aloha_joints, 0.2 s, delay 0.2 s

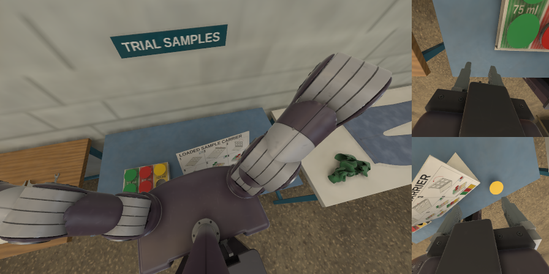R joints 62 -7 38 127 3 22 -36, 172 -387 308, 2 0 -100, -46 -89 -1, 94. L joints 67 39 38 97 1 6 -83, 184 488 126, 0 0 -100, -26 -97 0, 42. Torso joints 949. Base. Camera 2 -18 926, 46 -14 -88, -30 -95 0
[1.177, 0.682, 0.670, 1.691, 0.013, 0.102, -1.453, 0.45, 1.074, -0.128, 0.668, 2.209, 0.048, 0.386, -0.636, 1.00, 0.949, 0.000, 0.000, 0.000]

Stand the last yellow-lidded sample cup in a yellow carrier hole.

[1.176, 0.681, 0.670, 1.693, 0.009, 0.100, -1.448, 0.45, 1.439, -0.005, 0.722, 2.123, -0.005, 0.299, -0.781, 1.00, 0.948, 0.000, 0.000, 0.000]
